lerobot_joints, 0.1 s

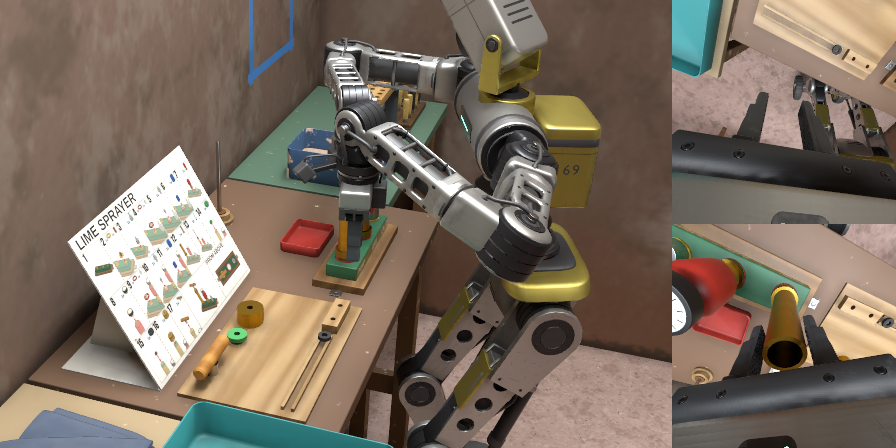R joints 90 27 -86 122 -88 94 -102, 318 -51 180, 0 0 -100, -29 96 0, 45. L joints 105 77 -80 119 106 -110 -143, 336 334 291, 0 0 -100, -13 -99 0, 36. Torso joints 395. Base. Camera 444 1630 1021, -5 -88 -47, -100 4 4
{"right_j1.pos": 90.0, "right_j2.pos": 26.9, "right_j3.pos": -85.9, "right_j4.pos": 122.0, "right_j5.pos": -87.7, "right_j6.pos": 93.5, "right_j7.pos": -101.7, "right_grip.pos": 41, "left_j1.pos": 105.2, "left_j2.pos": 77.3, "left_j3.pos": -79.6, "left_j4.pos": 118.7, "left_j5.pos": 105.7, "left_j6.pos": -110.2, "left_j7.pos": -143.2, "left_grip.pos": 33, "t1.pos": 395.3, "forward.pos": 0.0, "left.pos": 0.0, "turn_left.pos": 0.0}

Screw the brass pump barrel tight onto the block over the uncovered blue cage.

{"right_j1.pos": 89.3, "right_j2.pos": 26.8, "right_j3.pos": -85.2, "right_j4.pos": 122.0, "right_j5.pos": -88.1, "right_j6.pos": 94.2, "right_j7.pos": -130.1, "right_grip.pos": 41, "left_j1.pos": 105.2, "left_j2.pos": 77.3, "left_j3.pos": -79.6, "left_j4.pos": 118.7, "left_j5.pos": 105.7, "left_j6.pos": -110.2, "left_j7.pos": -143.2, "left_grip.pos": 33, "t1.pos": 395.3, "forward.pos": -0.1, "left.pos": 0.0, "turn_left.pos": 0.0}
